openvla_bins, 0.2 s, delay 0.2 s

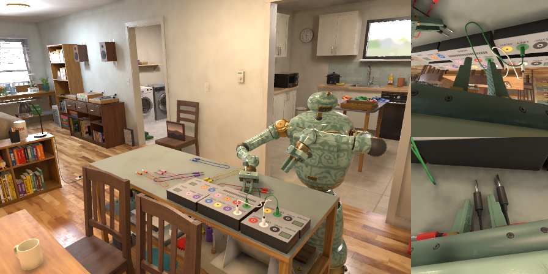R 233 306 1571, -22 77 -60, -95 -4 30, 27. L 402 162 1413, -59 80 7, 24 26 -94, 27. Base. Camera 758, -3 -96 -28

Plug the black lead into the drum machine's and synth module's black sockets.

128 129 128 128 128 128 62 128 128 128 128 128 128 62 128 128 128
